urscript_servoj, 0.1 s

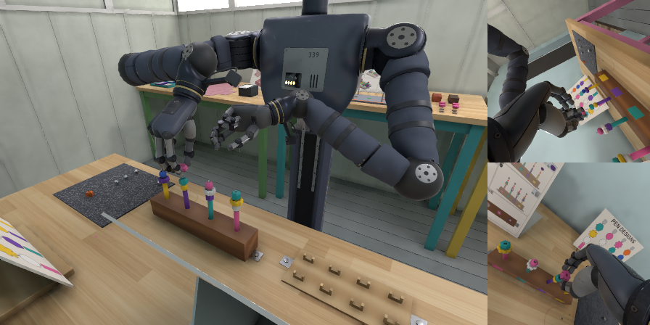R joints 81 44 -79 121 -130 93 -99, 515 -142 156, 0 0 -100, 99 -13 0, 18, tips 15 28 124, 24 61 126, 7 62 125, -10 43 56, -22 41 51. L joints 42 18 -78 135 -12 -68 -26, 408 -97 169, 96 -11 -26, 12 99 0, 28, tips 15 -25 124, 24 -69 126, 6 -68 125, -10 -40 66, -21 -39 60. Torso joints 709. Base. Camera 885 204 407, -79 -41 -46, -45 89 -3
servoj([1.4171, 0.7626, -1.3757, 2.1183, -2.2648, 1.6155, -1.7338]) # right
rq_move(206) # right
set_thumb([0.015, 0.028, 0.124]) # right
set_index([0.024, 0.061, 0.126]) # right
set_middle([0.007, 0.062, 0.125]) # right
set_ring([-0.010, 0.043, 0.056]) # right
set_little([-0.022, 0.041, 0.051]) # right
servoj([0.7267, 0.3151, -1.3657, 2.3592, -0.2168, -1.1876, -0.4488]) # left
rq_move(180) # left
set_thumb([0.015, -0.025, 0.124]) # left
set_index([0.024, -0.069, 0.126]) # left
set_middle([0.006, -0.068, 0.125]) # left
set_ring([-0.010, -0.040, 0.066]) # left
set_little([-0.021, -0.039, 0.060]) # left
set_torso([0.709])
set_base([0.000, 0.000, 0.0000])

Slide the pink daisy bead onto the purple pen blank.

servoj([1.4078, 0.7635, -1.3821, 2.1181, -2.2764, 1.6076, -1.7307]) # right
rq_move(246) # right
set_thumb([0.016, 0.039, 0.122]) # right
set_index([0.023, 0.055, 0.124]) # right
set_middle([0.006, 0.057, 0.123]) # right
set_ring([-0.010, 0.044, 0.056]) # right
set_little([-0.021, 0.041, 0.052]) # right
set_base([0.000, 0.000, 0.0001])
